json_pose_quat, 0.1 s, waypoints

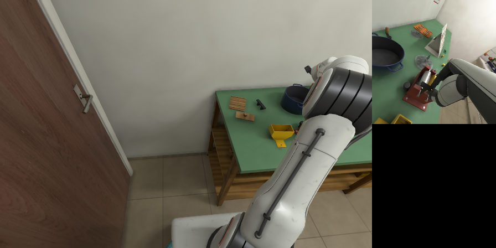R 543 -541 170, 0 -1 -100, -3 -100 1, 1, tips 21 52 176, 22 83 178, 9 64 89, -14 60 79, -31 60 72. Base. Head -5 48. Camera 20 147 767, 67 -6 -74, -9 -100 0
{"arm": {"position": [0.543, -0.541, 0.170], "rotation": [0.006, 1.000, -0.014, -0.001], "gripper": 0.001, "thumb": [0.021, 0.052, 0.176], "index": [0.022, 0.083, 0.178], "middle": [0.009, 0.064, 0.089], "ring": [-0.014, 0.060, 0.079], "little": [-0.031, 0.060, 0.072]}, "base": [0.000, 0.000, 0.000], "head": [-0.087, 0.838]}

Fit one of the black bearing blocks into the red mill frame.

{"arm": {"position": [0.543, -0.541, 0.166], "rotation": [0.006, 1.000, -0.014, 0.007], "gripper": 0.000, "thumb": [0.022, 0.067, 0.171], "index": [0.025, 0.068, 0.173], "middle": [0.009, 0.065, 0.089], "little": [-0.031, 0.059, 0.072]}, "base": [0.000, 0.000, 0.001], "head": [-0.094, 0.837]}
